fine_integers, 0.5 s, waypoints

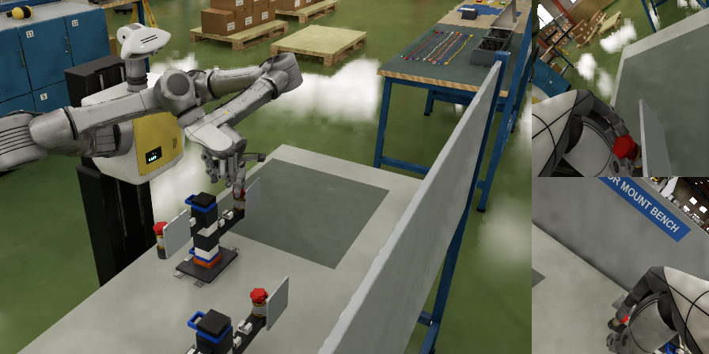R 564 -279 356, 0 0 -100, 100 0 0, 11, tips 15 32 134, 17 70 135, 7 47 80, -11 44 71. L 441 -25 155, 2 -3 -100, 52 -86 4, 30, tips 15 -28 134, 26 -75 135, 6 -73 135, -11 -46 60. Base. Camera 1157 -1096 940, -44 75 -50, 86 51 1
56404,-27871,35650,-22176,-22211,59,1050,1545,3155,13390,1671,6955,13488,671,4695,8013,-1063,4352,7097,44125,-2548,15525,29935,8310,147,2983,1491,-2801,13351,2554,-7483,13534,563,-7325,13472,-1065,-4600,6050,0,0,0

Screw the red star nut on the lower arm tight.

56397,-27911,35646,-22173,-22208,38,1013,1578,3158,13393,1663,6893,13484,704,4625,7968,-1063,4367,7068,44155,-2582,15554,30689,4431,124,1460,1790,-7196,11354,2258,-4986,12682,573,-5127,12475,-1062,-4525,6096,1,-11,-2
